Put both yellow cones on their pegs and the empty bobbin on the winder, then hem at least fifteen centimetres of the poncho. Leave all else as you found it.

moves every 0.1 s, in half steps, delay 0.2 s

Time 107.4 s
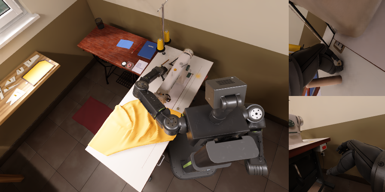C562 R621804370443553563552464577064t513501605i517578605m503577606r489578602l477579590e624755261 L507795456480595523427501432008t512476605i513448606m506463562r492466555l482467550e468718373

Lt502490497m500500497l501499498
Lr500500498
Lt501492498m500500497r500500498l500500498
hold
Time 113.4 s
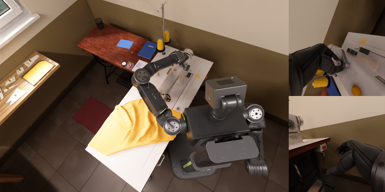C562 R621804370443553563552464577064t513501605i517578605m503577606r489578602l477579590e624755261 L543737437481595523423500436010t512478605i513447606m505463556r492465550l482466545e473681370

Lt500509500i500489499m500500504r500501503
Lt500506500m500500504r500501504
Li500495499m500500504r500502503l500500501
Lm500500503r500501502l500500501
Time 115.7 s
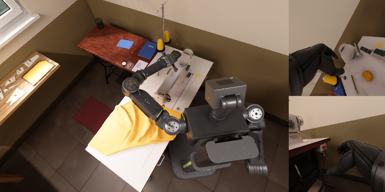C562 R621804370443553563552464577064t513501605i517578605m503577606r489578602l477579590e625755261 L529729440506589545431536438022t512485605i512436605m505464562r492466556l482467550e455689357

L418514502521490455500i500505500
L417516497519488455500t500495500i500505500
L415516495516488452500t500497499i500502500
L414516491512486451500t501492498i501507499m500500498r500500498l501500498
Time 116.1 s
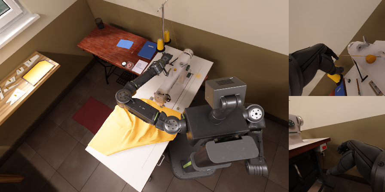C562 R621804370443553563552464577064t513501605i517578605m503577606r489578602l477579590e625755261 L519730441522580555443557440015t512480605i513441605m505464562r492466556l482467550e447700349

L413516488508484453500t500499500i500502500m500499500r500501500l501500500
L414514482503482454500t500496499i500505499m500500499r500500499l500500499
L417512477499480453500t500503500i500499500m500500501r500500501l500500501
L422510472495480454500t500502500i500499500m500500501
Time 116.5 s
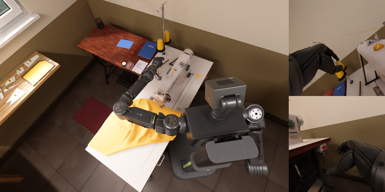C562 R621804370443553563552464577064t513501605i517578605m503577606r489578602l477579590e625755261 L504733439539567563469574440008t513475604i513445605m505463561r492466555l482467550e440720335

L427510467491478455500
L435508460486476458500
L442506455482474460500
L449502451479472461500
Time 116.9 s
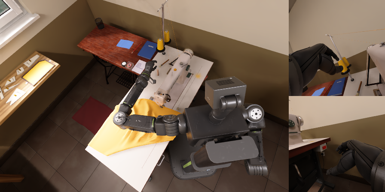C562 R621804370443553563552464577064t513501605i517578605m503577606r489578602l477579590e625755261 L491734434548559566496576435010t513477604i513444605m505463562r492466555l482467550e439730323

L456500446477472463500
L465498444477472465500
L473496441476472467500
L481496445477472471500
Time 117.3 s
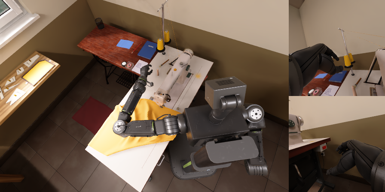C562 R621804370443553563552464577064t513501605i517578605m503577606r489578602l477579590e625755261 L484734427550556566518568429010t513477604i513444605m505463562r492466555l482467550e438732314

L486496450478476477500
L490498459481480482500
L494498468486484487500
L498498479491490492500
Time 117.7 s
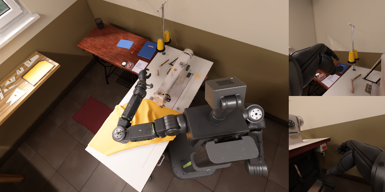C562 R621804370443553563552464577064t513501605i517578605m503577606r489578602l477579590e624755261 L480734417549557566540553425010t513477604i513444605m505463562r492466555l482467550e438732303

hold
hold
hold
hold
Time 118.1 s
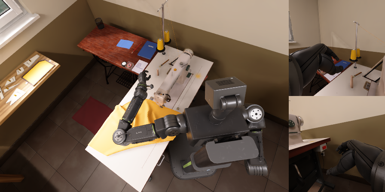C562 R621804370443553563552464577064t513501605i517578605m503577606r489578602l477579590e624755261 L480734415548557566546548425010t513477604i513444605m505463562r492466555l482467550e439733301

hold
hold
L502500500
L502500502
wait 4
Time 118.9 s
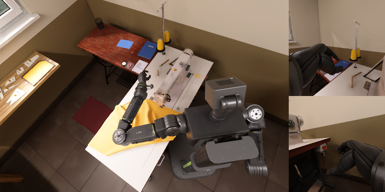C562 R621804370443553563552464577064t513501605i517578605m503577606r489578602l477579590e624755261 L480734415548557566546548425010t513477604i513444605m505463562r492466555l482467550e439733301

B499499505
B496497515
B493495527
B490493538
B487491548
B485489556
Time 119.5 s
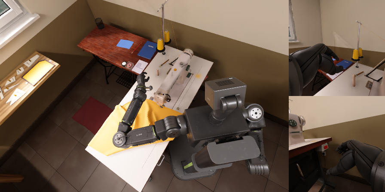C562 R619804371440553560548464580064t513501605i517578605m503577606r489578602l477579590e629755263 L475734409544558569550548428010t513477604i513444605m505463562r492466555l482467550e441733290

B484488564
B482487570
B481485576
B480484579
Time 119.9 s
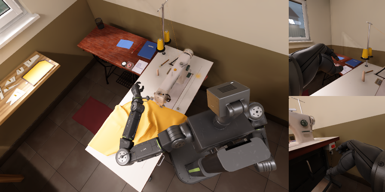C562 R612804373430553549533464587064t513501605i517578605m503577606r489578602l477579590e641755269 L464734385532557575561548437010t513477604i513444605m505463562r492466555l482467550e451733261

B480484581
B479484581
B479484580
B480485578
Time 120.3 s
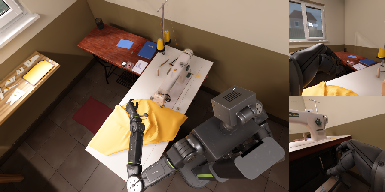C562 R601804374421553531512464592064t513501605i517578605m503577606r489578602l477579590e654755280 L455734352513557581574548453010t513477604i513444605m505463562r492466555l482467550e472733228

B482486573
B483487567
B485488560
B487490552
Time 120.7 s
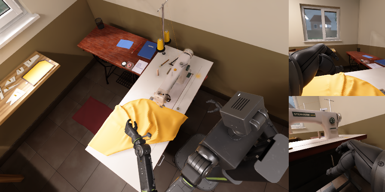C562 R591804373416553513491464593064t513501605i517578605m503577606r489578602l477579590e664755292 L454734318495557582583548471010t513477604i513444605m505463562r492466555l482467550e497733202

B489492542
B491495532
B494497521
L500500502 B498498510
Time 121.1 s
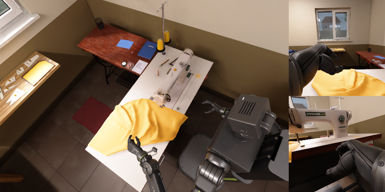C562 R586804371415553502479464591064t513501605i517578605m503577606r489578602l477579590e668755300 L456734299484557580586548482010t513477604i513444605m505463562r492466555l482467550e511733192

hold
hold
hold
hold
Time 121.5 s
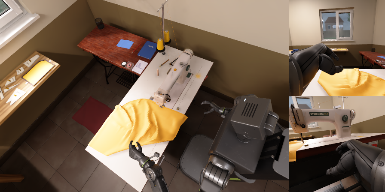C562 R584804371415553498476464590064t513501605i517578605m503577606r489578602l477579590e669755302 L458734294481557580586548486010t513477604i513444605m505463562r492466555l482467550e517733188

hold
R502506500e500506500 L502506502e500506500
R500520502e500518500 L502518502e500520500
R500536502e500536500 L502536502e500536500
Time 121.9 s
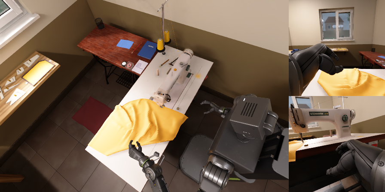C562 R584804371415553498476464590064t513501605i517578605m503577606r489578602l477579590e669755302 L458734294481557580586548486010t513477604i513444605m505463562r492466555l482467550e517733188

R500554500e498552500 L502552500e502552500
R502568500e494562499 L500566500e504564501
R502566500e496562499 L500564500e502564500
R502562502e498560500 L500562502e502562500
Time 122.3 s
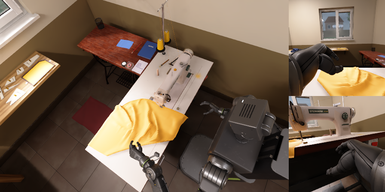C562 R584810371415553498476464590064t513501605i517578605m503577606r489578602l477579590e668762302 L458740294481557580586548486010t513477604i513444605m505463562r492466555l482467550e517740188

R500558502e500556500 L502558502e500558500
R500554500e500554500 L502554502e500554500
R500554500e500554500 L502552500e500554500
R502552500e502552500 L502552500e500552500
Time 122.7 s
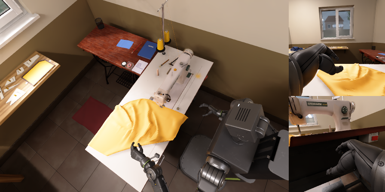C562 R584820371415553498476464590064t513501605i517578605m503577606r489578602l477579590e668772302 L457750294481557580586548486010t513477604i513444605m505463562r492466555l482467550e517750188

R502548500e504550501 L502548500e498550500
R502538500e508544502 L502536502e496540499
Re506528501 L502520502
hold
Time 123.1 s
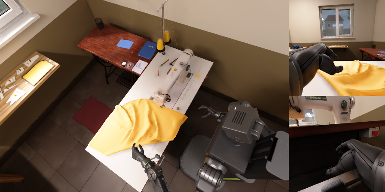C562 R584828371415553498476464590064t513501605i517578605m503577606r489578602l477579590e668778302 L457758294481557580586548486010t513477604i513444605m505463562r492466555l482467550e517757188

hold
hold
hold
R500502502
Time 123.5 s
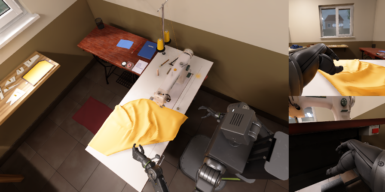C562 R584830371415553498476464590064t513501605i517578605m503577606r489578602l477579590e669782302 L458761294481557580586548486010t513477604i513444605m505463562r492466555l482467550e517760188

R500504502
R502508502e500508500 Le498502500
R502512500e500512500
R502516500e500516498 Le496506499
R500518500e500520500 Le494506499
R500522500e500522500 Le494506499
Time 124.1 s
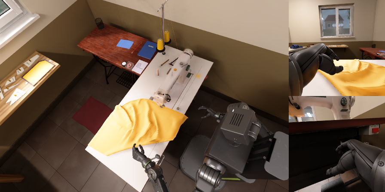C562 R584832371415553498476464590064t513501605i517578605m503577606r489578602l477579590e669783302 L458761294481557580586548486010t513477604i513444605m505463562r492466555l482467550e516760188

R500524502e500526500 Le494508499
R502528502e500528500 L502498500e494510499
R502532502e500532500 Le494512499
R502536500e500534500 Le492512500
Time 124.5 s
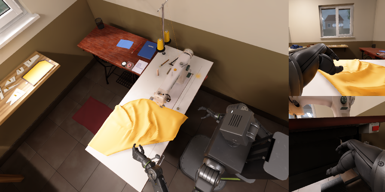C562 R584835371415553498476464590064t513501605i517578605m503577606r489578602l477579590e669787302 L458761294481557580586548486010t513477604i513444605m505463562r492466555l482467550e515761188

R500538500e500538500 L502498502e492514500
R500540500e500540500 L502498502e492516500
R500542500e500544500 Le492518500
R502546500e500546500 Le491520502
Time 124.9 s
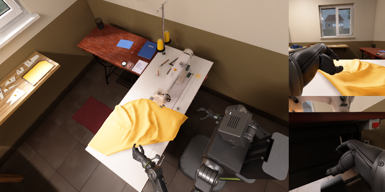C562 R584840371415553498476464590064t513501605i517578605m503577606r489578602l477579590e668792302 L458761294481558580586548486010t513477604i513444605m505463562r492466555l482467550e514763188

R502548500e500548500 Le489522502
R502550500e502550500 Le491524502
R500552502e500554500 Le489522502
R500554502e500556500 Le491524504
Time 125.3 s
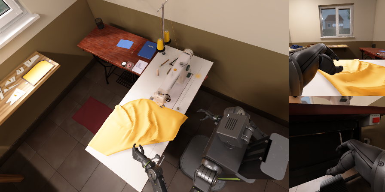C562 R584848371415553498476464590064t513501605i517578605m503577606r489578602l477579590e668799302 L458761294481558580586548486010t513477604i513444605m505463562r492466555l482467550e513766188

R500556502e500556500 Le491522504
R502558500e500556500 Le491522504
R502560500e500558500 Le491522504
R502562500e500560500 Le493522505
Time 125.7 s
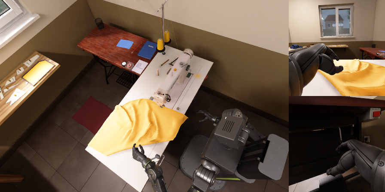C562 R584856371415553498476464590064t513501605i517578605m503577606r489578602l477579590e668808302 L458760294481557580586548486010t513477604i513444605m505463562r492466555l482467550e511770188

R500562500e500560500 Le493522505
R500562500e498560500 Le495520505
R500562500e498560502 Le495518505
R502564500e496560499 Le497518505
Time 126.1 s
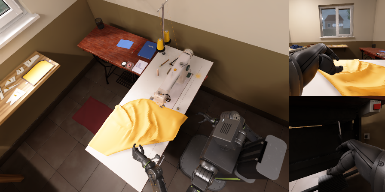C562 R584868371415553498476464590064t513501605i517578605m503577606r489578602l477579590e668820302 L457760294481558580586548486010t513477604i513444605m505463562r492466555l482467550e510774189

R502562502e498560500 Le497518505
R500562502e498560500 Le499516506
R500556500e500556502 Le498516508
R500556500e500554500 Le501516506
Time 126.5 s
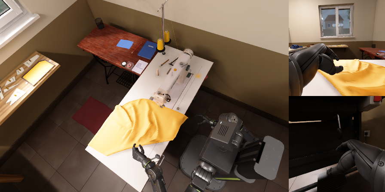C562 R584877371415553498476464590064t513501605i517578605m503577606r489578602l477579590e668827302 L458760294481558580586548485010t513477604i513444605m505463562r492466555l482467550e509776190

R502552500e502552500 Le500516508
R500556500e500554500 Le502516509
R500552500e502554500 Le502516509
R500554500e502556500 Le504516509
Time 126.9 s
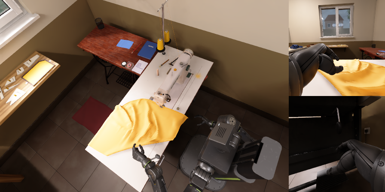C562 R584887371415553498476464590064t513501605i517578605m503577606r489578602l477579590e668838302 L457761294481558580586548486010t513477604i513444605m505463562r492466555l482467550e509779191

R502554500e502556500 Le504518511
R502556500e502556500 Le504518511
R502556500e500556500 Le506518511
R500554500e502556500 Le506518511
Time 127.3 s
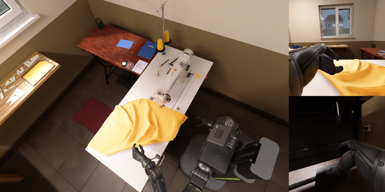C562 R584896371415553498476464590064t513501605i517578605m503577606r489578602l477579590e668848302 L457760294481558580586548485010t513477604i513444605m505463562r492466555l482467550e510782193

R500552500e504554501 Le505518513
R500548502e504552501 Le505518513
R500546502e502548500 Le506518511
R500544500e502544500 Le506516511
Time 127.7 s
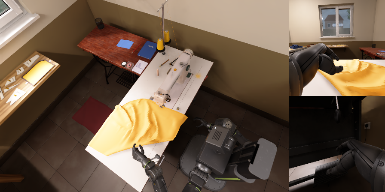C562 R584904371415553498476464590064t513501605i517578605m503577606r489578602l477579590e668856302 L457761294481558580586548485010t513477604i513444605m505463562r492466555l482467550e511785195

R500540500e500542500 Le506516511
R500538500e500538500 Le504514511
R502534500e500534500 Le504514509
R502532500e500532500 Le504512509
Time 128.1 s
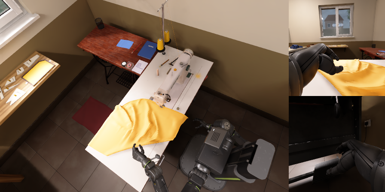C562 R584911371415553498476464590064t513501605i517578605m503577606r489578602l477579590e669862302 L458760294481558580586548485010t513477604i513444605m505463562r492466555l482467550e512787197

R502530500e500528500 Le502512509
R500526500e500526500 Le503510507
R500522500e500522500
R500518500e500518500 L502502500
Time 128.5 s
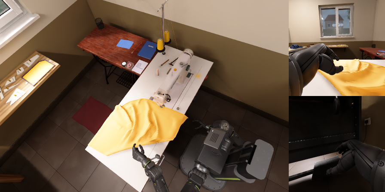C562 R584916371415553498476464590064t513501605i517578605m503577606r489578602l477579590e669867302 L458760294481558580586548485010t513477604i513444605m505463562r492466555l482467550e512788198

R500514500e500514500
R500512500e500510500
Re500508500
hold
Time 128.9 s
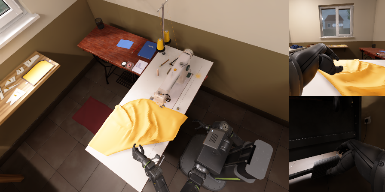C562 R584919371415553498476464590064t513501605i517578605m503577606r489578602l477579590e669871302 L458761294481558580586548486010t513477604i513444605m505463562r492466555l482467550e513790199

hold
hold
hold
Rt507504501i501504499m500502500
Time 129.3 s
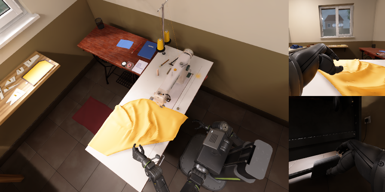C562 R584920371415553498476464590064t513501605i517578605m503577606r489578602l477579590e669871302 L458761294481557580586548486010t513477604i513444605m505463562r492466555l482467550e513790199

Rt530520498i502518495m500510500r500505499l500501500
Rt546542487i503529488m500527497r499514497l498504498
Rt541561471i504533482m501538490r497533489l494514491
Rt511567460i503526482m501539482r497533486l491519487
Rt490552467i502514488m501522487r497528483l492518486
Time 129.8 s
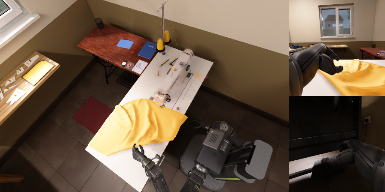C562 R584920371415553498476464590059t550525601i520599599m503595605r489587601l476581589e669871302 L458761294481557580586548486010t513477604i513444605m505463562r492466555l482467550e513790199

Rt488527481i501506494m500508494r498513489
Rt491509495i499498502m500497502l498504496
Rt495494506i494477517m499476513r500490508l500499501
Rt492481511i491449524m500434507r503450517l503475513
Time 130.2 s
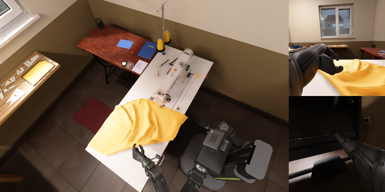C562 R584920371415553498476464590023t552585563i522618584m504623592r485620584l467601575e669871302 L458761294481557580586548486010t513477604i513444605m505463562r492466555l482467550e513790199

Rt484469509i494430517m501421480r505420495l510443505
Rt474461500m502439459r506427467l513436480
Rt476468496r501459459l510456463
Rt483479494i501487497r500490472l506484471
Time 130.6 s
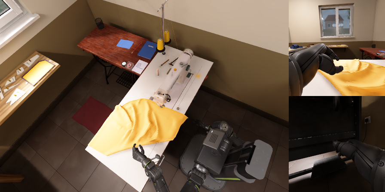C562 R584920371415553498476464590000t535559573i514554608m504542581r491544585l475548582e669871302 L458761294481557580586548486010t513477604i513444605m505463562r492466555l482467550e513790199

Rt493492497m500499495r501499489
R502500502t496497498i500496499r500500495l501500496
R507482514505500503500t498498499
R516458532513502505500i500498500
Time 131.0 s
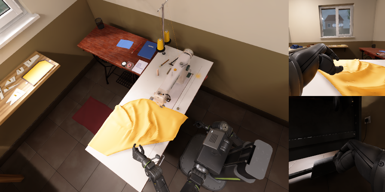C562 R584920371415553498476464590000t519539568i515541605m505537563r491534557l481532553e669871302 L458761294481557580586548486010t513477604i513444605m505463562r492466555l482467550e513790199

R524430550523502509500i500499500
R531412566528502512500
R536400575532502515500
R537394579534504515500
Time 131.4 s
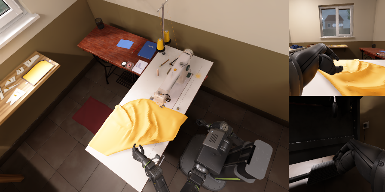C562 R586913376414550503477456587000t517537567i515540605m505537563r491533556l482532551e669871303 L458761294481557580586548486010t513477604i513444605m505463562r492466555l482467550e513790199

R537392579536504515500e492520517
R536392581536504515500
R536392581535504517500
R536392581535504517500
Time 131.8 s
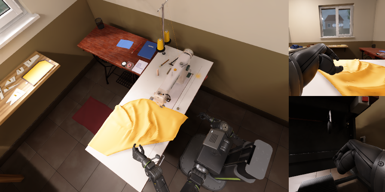C562 R592895389410542512482439578000t517537567i515539604m505537563r491533556l482532551e671871305 L458761294481557580586548486010t513477604i513444605m505463562r492466555l482467550e513790199

R536392581535506517500
R536390581535506517500
R538392581536506515500
R538390581536504515500
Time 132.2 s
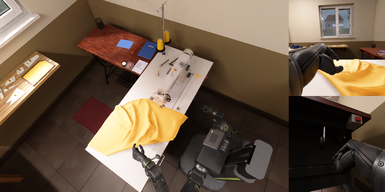C562 R599875404407529522491423563000t517537567i515539604m505537563r491533556l482532551e670877314 L458761294481557580586548486010t513477604i513444605m505463562r492466555l482467550e513790199

R538392581536504515500
R538392581535504517500e481536590
R540392582535506517500
R540390582535506517500
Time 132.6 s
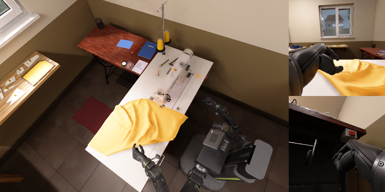C562 R604858418405517528498412547000t517537567i515539604m505537563r491533556l482532551e670881328 L458761294481557580586548486010t513477604i513444605m505463562r492466555l482467550e513790199

R540390582535506517500
R540390582535506517500
R541394580533504517500
R537396577534504515500
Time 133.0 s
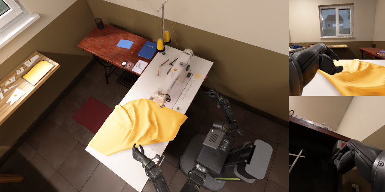C562 R611840431405502531507404529000t517537567i515539604m505537563r491533556l482532551e667884345 L458761294481558580586548486010t513477604i513444605m505463562r492466555l482467550e513790199

R532406572530504514500
R526418564526504512500
R518436553520504510500
R508452542515504507500
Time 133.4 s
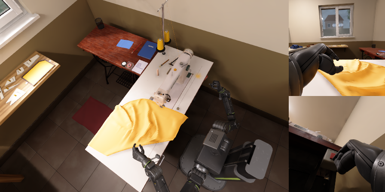C562 R615826442406491532514402514000t517537567i515539604m505537563r491533556l482532551e665883359 L458761294481558580586548486010t513477604i513444605m505463562r492466555l482467550e513790199

R503470527
hold
R501494506
hold
